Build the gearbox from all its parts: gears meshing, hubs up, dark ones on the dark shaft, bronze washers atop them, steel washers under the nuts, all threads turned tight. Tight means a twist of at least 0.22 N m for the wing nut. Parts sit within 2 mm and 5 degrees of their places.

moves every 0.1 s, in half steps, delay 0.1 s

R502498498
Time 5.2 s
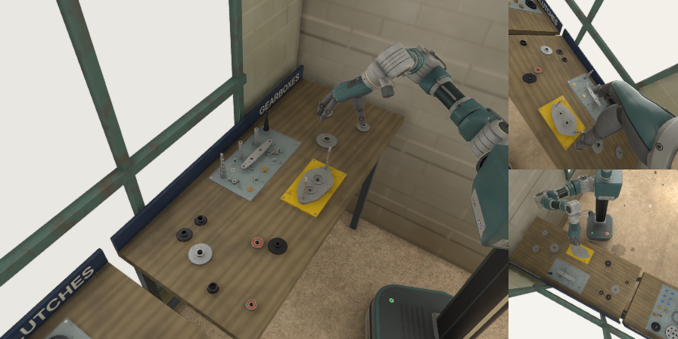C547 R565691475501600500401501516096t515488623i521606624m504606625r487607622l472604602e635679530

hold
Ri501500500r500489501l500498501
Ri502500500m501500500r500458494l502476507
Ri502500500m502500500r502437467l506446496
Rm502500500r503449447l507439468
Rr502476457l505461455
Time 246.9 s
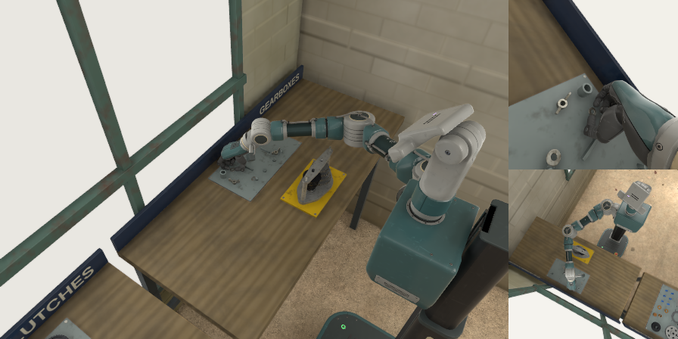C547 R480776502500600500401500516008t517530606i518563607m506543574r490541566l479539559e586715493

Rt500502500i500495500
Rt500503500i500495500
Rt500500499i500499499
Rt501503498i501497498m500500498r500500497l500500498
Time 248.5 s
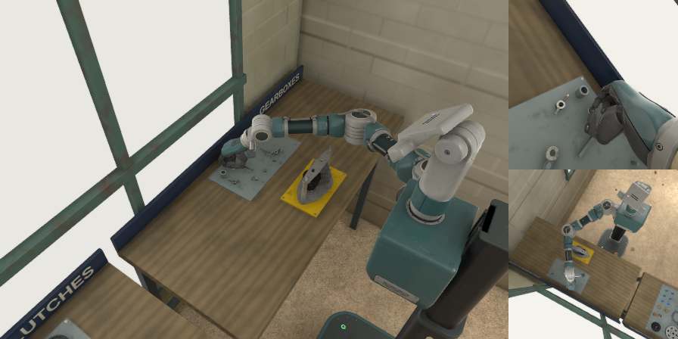C547 R481771501500600500401500516005t518532606i518561608m506544565r490541558l479541553e587714493

R571436455500496500500
R584438449500496500500
R588442445500496500500
R590446444
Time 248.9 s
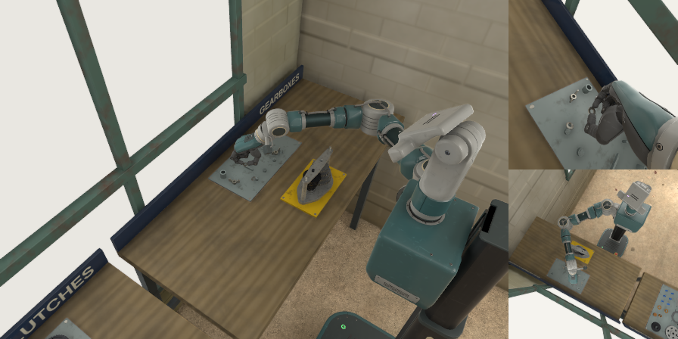C547 R495759493500600500401500513005t518532606i518561608m506544564r490541558l478541553e600708498

R590446443498496498500
R592450444498496498500e577470507
R592450444500496498500
R594452444500496498500
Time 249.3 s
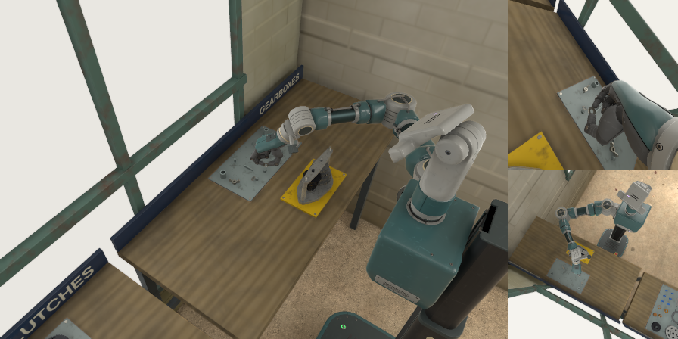C547 R513749483500600500401500511005t518532606i518561608m506544564r490541558l478541553e616703501

R594456442498496498500
R596458442498496500500
R590466444500496500500
R582474449500496498500
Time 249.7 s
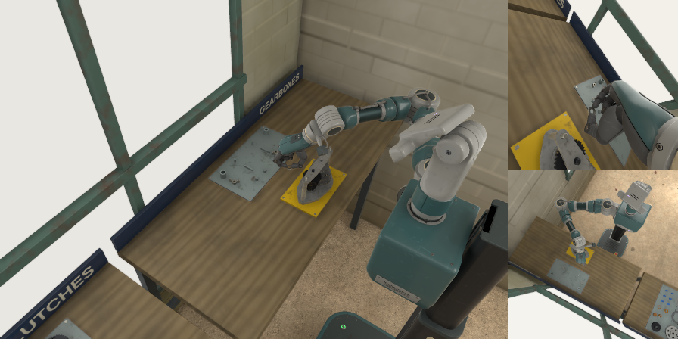C547 R532740472499600500400499509005t518532606i518561608m506544564r490541558l478541553e632699500

R562488460
R537502473
R516510486t499502499i501495497r500501499
R505508493
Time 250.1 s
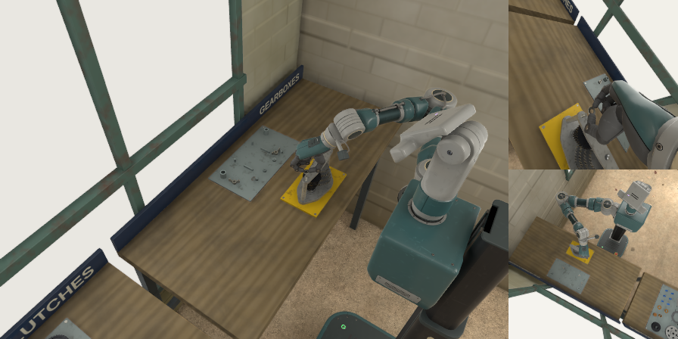C547 R543738465500600500400500507005t518532606i518561608m506544564r490541558l478541553e643697497

hold
R500500498500498500500t499501499m500500501r500500501
Ri500497498m500500502l500500501
Rm500500503r500500502
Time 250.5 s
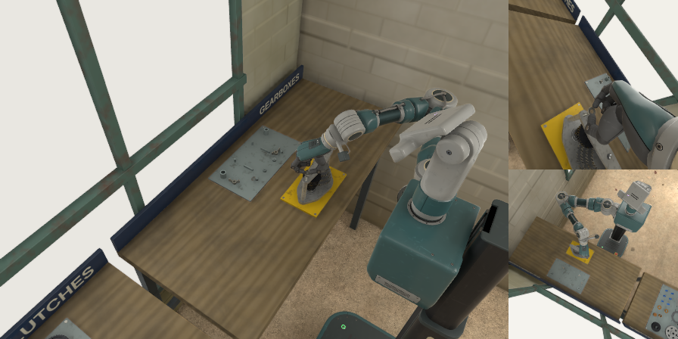C547 R543739465500600500400500507006t517532607i518560608m506544565r490542558l478541553e643697497

Rr500500502l501499502
hold
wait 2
R501508496
R502518498
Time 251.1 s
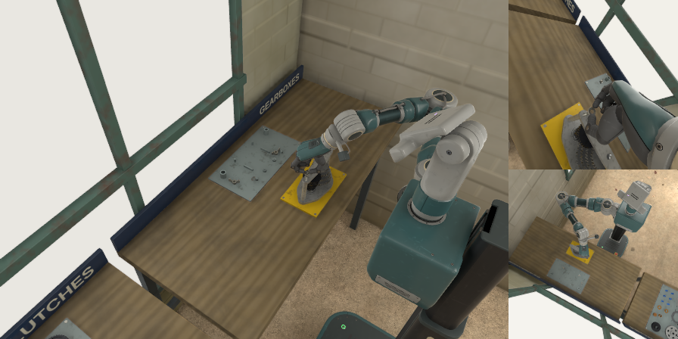C547 R543739465500600499400500507006t517532607i518560607m506544567r490542560l479540555e643697497

R502520498
R500516498
R500512496
R500510496
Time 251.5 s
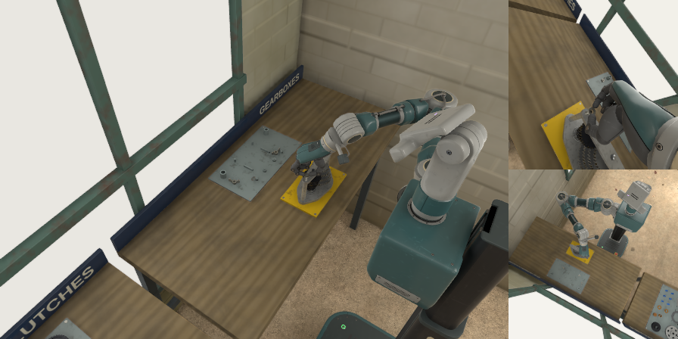C547 R544743465500600499400500507006t517532607i518560607m506544567r490542560l479540555e644697497

R500506498
hold
hold
hold
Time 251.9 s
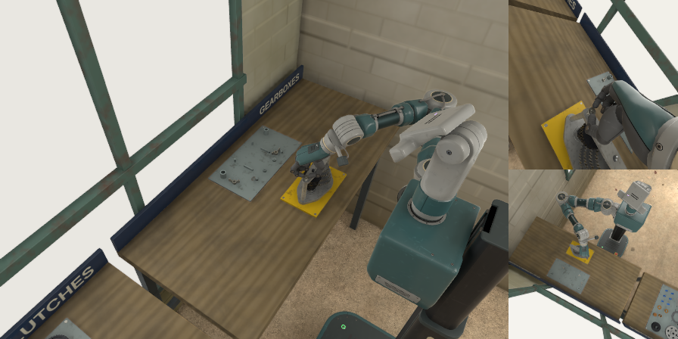C547 R543744465500600499400500507006t517532607i518560607m506544567r490542560l479540555e644698496

R501506496
R501514496
R502518498
R500514498
hold
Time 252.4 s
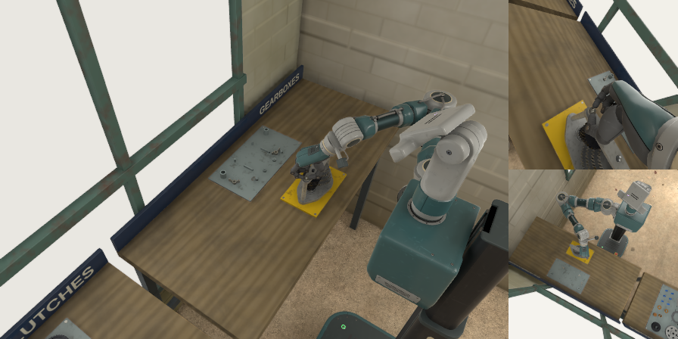C547 R543746465500600499400501507006t517532607i518561607m506544567r490542560l479540555e644698496

R500502496
hold
hold
Ri500498500
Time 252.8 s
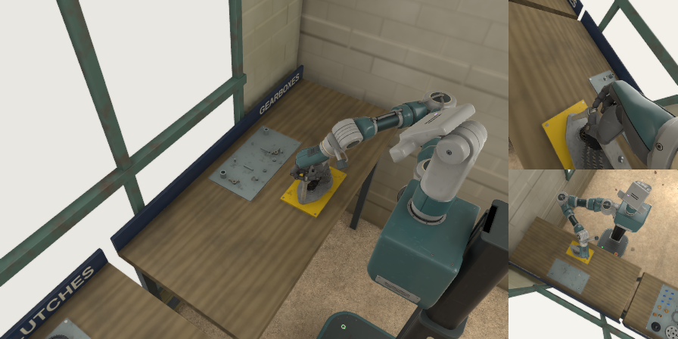C547 R543747465500600499400500507006t517532607i518560607m506544567r490542560l479540555e644699496

Rt500500501i500499500
Rt500499500i500501500
Rt500498500i500502500
Rt500497500i500503500
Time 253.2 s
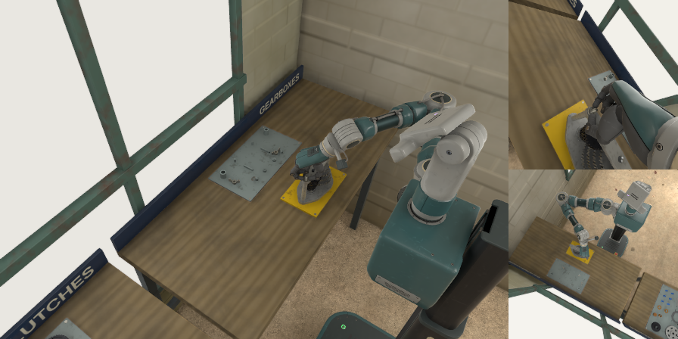C547 R543747465500600499400500507006t517532607i518560608m506544567r490542560l479540555e644699496

Rt500494501i499507500m500499503r500500502l500500502
Rt500495500m500499505r500498503
Rm500499505r500498503
Rm500500504r500499503l500500502
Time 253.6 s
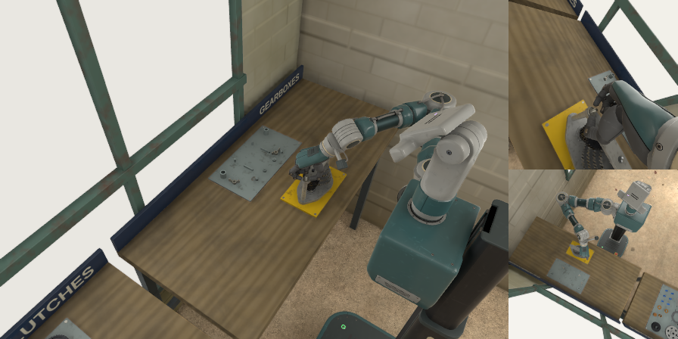C547 R543747465500600499400500507014t517526607i517567608m506544570r490541562l479540556e644699496

hold
R502490498r500500502l500500502
R502476498r500500502
R492462501500492500500
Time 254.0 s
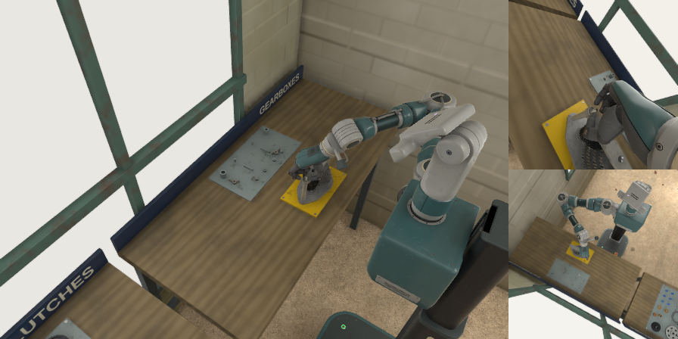C547 R543747465500600499400500507016t517525607i517568608m506543574r490540565l478540558e644699496

R479458509500478500500l500499501
R462470517500466500500
R451488524500460500500l501499501e461500511
R445506527500458500500e453504512
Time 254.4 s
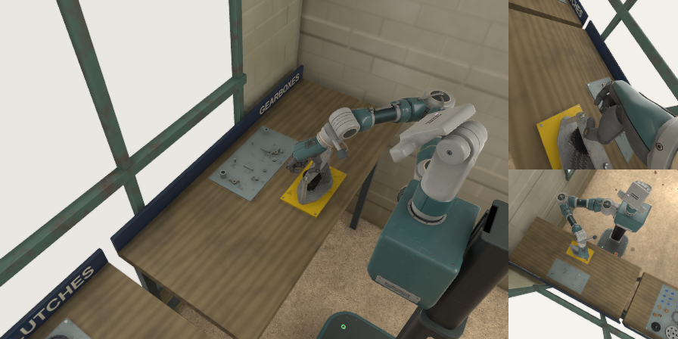C547 R540740467500600499400500494016t517525607i517568608m506543574r490540566l478539559e641698497

R445516527500460502500e451508510
R447524527500460502500e447514509
R449526527500460502500
R449528527502458500500
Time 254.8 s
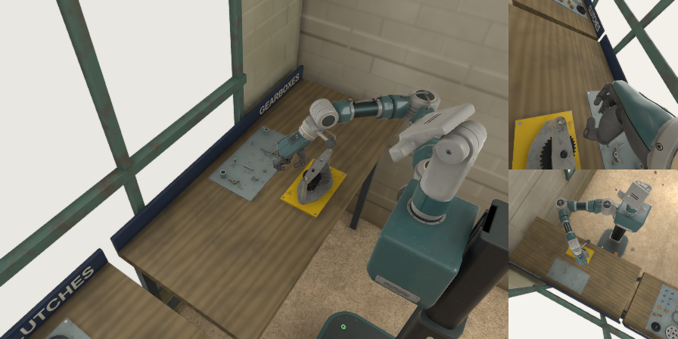C547 R530742472500600499405500470016t517525607i517568608m506543574r490540566l479539560e630699500

R451530524502458500500
R451532524500458500500
R451532524500460502500
R453534524502460502500
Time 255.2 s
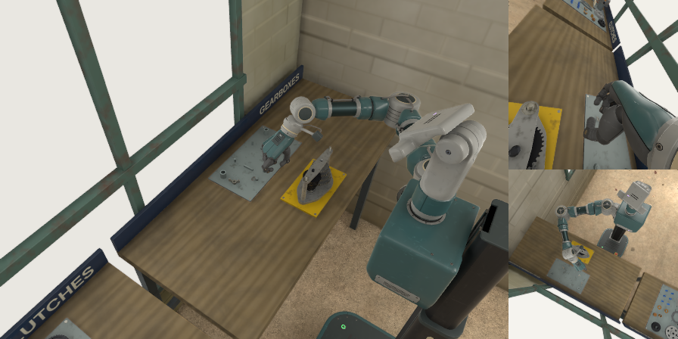C547 R518749479501600499419500441016t517525607i517568608m506543574r490540566l479539560e617704501

R454536522502460502500
R455538524502460500500
R455538524500458500500
R456542522500458500500
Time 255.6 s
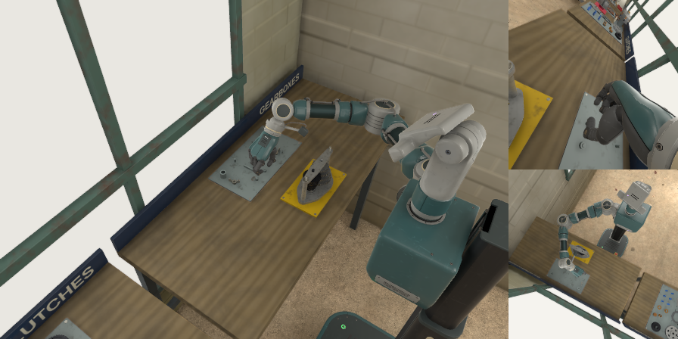C547 R509756484500600499438500421016t517525607i517568608m506543574r490540566l479539560e602708499

R458544519502460502500
R467544514502466502500
R483536508502476500500e447504476
R496524502502486500500
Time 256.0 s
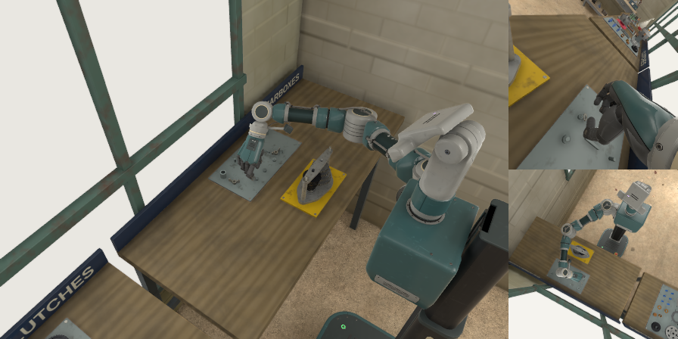C547 R500765489500600499462499408016t517525607i517568608m506543574r490540566l479539560e585712493

R500508500
hold
hold
hold
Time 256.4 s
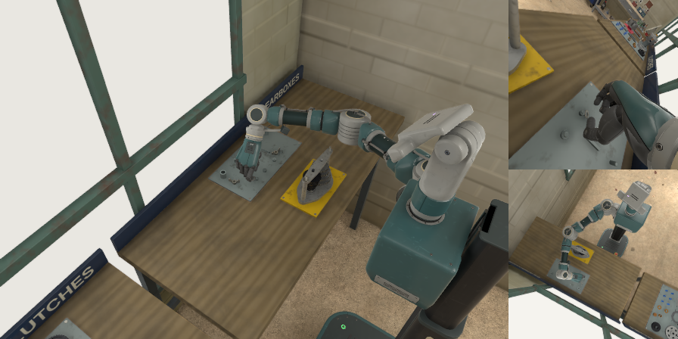C547 R500768489500600500468500405016t517525607i517568608m506543574r490540566l479539560e581712491

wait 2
R502494498
R500492498
R500496498
R500504496
hold
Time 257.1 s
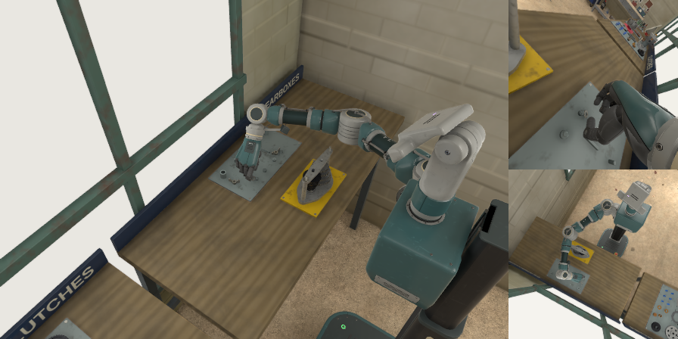C547 R499768489500600500468500405016t517525607i517568608m506543574r490540566l479539560e581712491

R502502498
hold
hold
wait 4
R502508498
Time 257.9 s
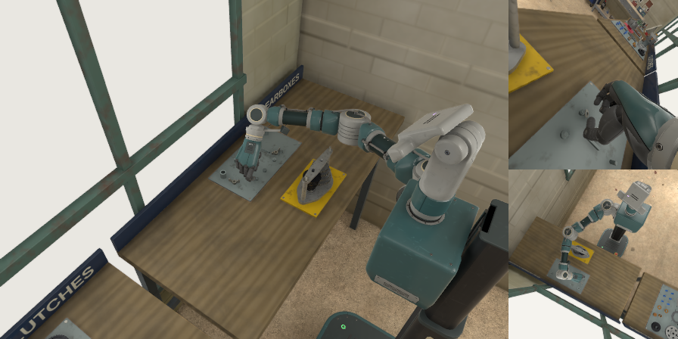C547 R500768489500600500468500405016t517525607i517568608m506543574r490540566l479539560e581712491

R502518498
R501526496
R501526496
R501522496
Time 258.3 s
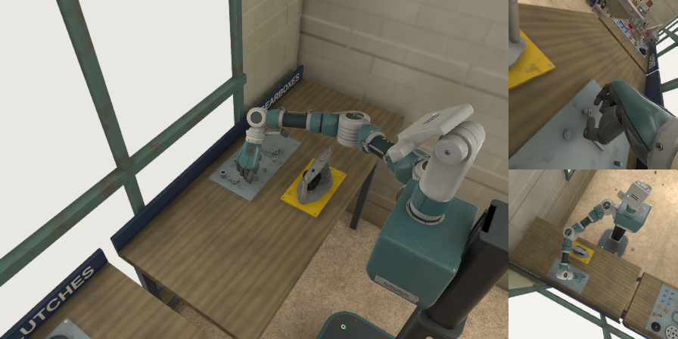C547 R500772489500600500468500405016t517525607i517568608m506543574r490540566l479539560e581714491

R500518498
R500510498
hold
hold
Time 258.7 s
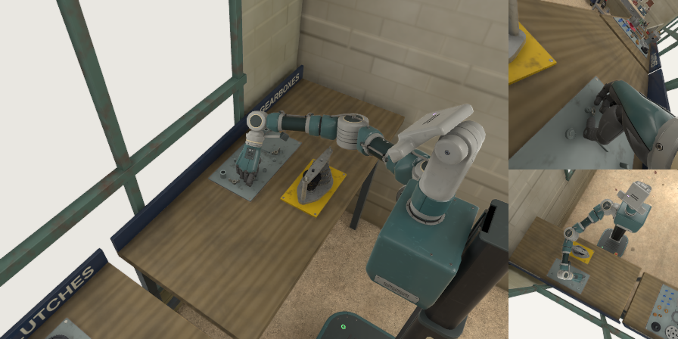C547 R499775489500600500468500405016t517525607i517568607m506543574r490540566l479539560e580716490

Rt500503500i500498501
Rt501505500i501495501
hold
Ri500495500
Rt500502500i500495500
Ri501495500
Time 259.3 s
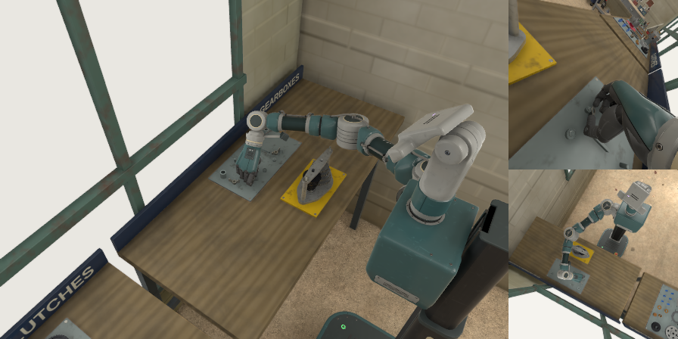C547 R499775489500600500468500405008t518530607i518563608m506543574r490540566l479539560e580716490

Rt500498499i500499499
Rt500501498i500498498m500500498r500501498l500500498
Rm500500497r500500497l500500497
Ri500498500m500500497r500500497
